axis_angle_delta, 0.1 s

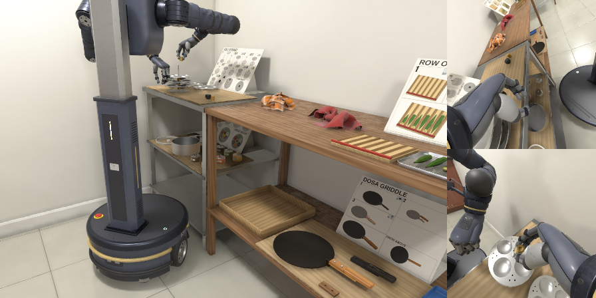R 506 -53 1058, -42 11 -90, 26 97 -1, 12, tips 15 34 124, 23 61 125, 6 61 125, -10 43 56, -22 42 51. L 329 1 936, 0 0 -100, 23 97 0, 21, tips 15 -28 124, 24 -65 126, 7 -65 126, -9 -40 66, -21 -39 60. Base. Camera -1332 -841 1168, 91 26 -33, 28 -96 2

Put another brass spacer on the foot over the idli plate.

right position: 1.6 1.1 -0.1; rotation: 0.20 -0.90 -0.38 0.7; gripper: 0.0; thumb: 0.1 1.0 -0.3; index: -0.1 -0.4 -0.1; middle: 0.0 -0.6 -0.2; ring: 0.0 -0.1 0.0; little: 0.0 0.0 0.0
left position: 0.0 0.0 0.1; gripper: 2.2; thumb: 0.0 0.0 0.0; index: -0.1 0.0 0.0; middle: 0.0 0.0 0.0; little: 0.0 0.0 0.0
base: 0.0 0.0 0.0
